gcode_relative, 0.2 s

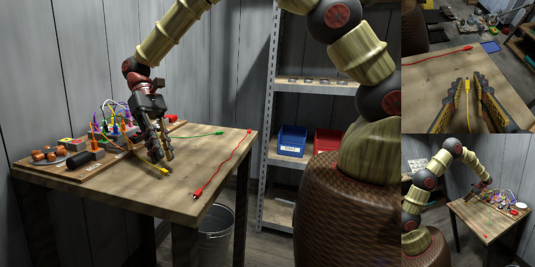R 528 196 50, -56 45 -69, 42 88 23, 25. Base. Camera 191 737 310, 37 -87 -31, -92 -39 0

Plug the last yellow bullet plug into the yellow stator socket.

G91 G1 X1.1 Y1.8 Z-11.6 A-0.1 B0.0 C-0.5 S16.7
